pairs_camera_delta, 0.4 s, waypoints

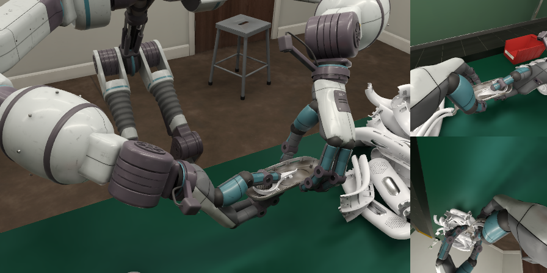R 122 85 716, 90 -33 29, 9 79 61, 5, tips 20 47 151, 30 72 154, 6 73 154. L 173 62 728, -41 79 45, -42 -60 68, 48, tips 22 -23 153, 30 -92 155, 6 -89 155. Camera 655, 1 -81 -58

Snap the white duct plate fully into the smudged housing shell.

R: position x=+0 y=+0 z=+0 rotation rx=+0.2 ry=+0.0 rz=+0.0 grip=-5 thumb thumb_x=+7 thumb_y=+37 thumb_z=-18 index index_x=-1 index_y=-28 index_z=-13 middle middle_x=+0 middle_y=-14 middle_z=-7 | L: position x=+0 y=+0 z=+0 rotation rx=+0.0 ry=+0.1 rz=+0.0 grip=-16 thumb thumb_x=+0 thumb_y=-4 thumb_z=-1 index index_x=+0 index_y=+3 index_z=-1 middle middle_x=+0 middle_y=+1 middle_z=+0
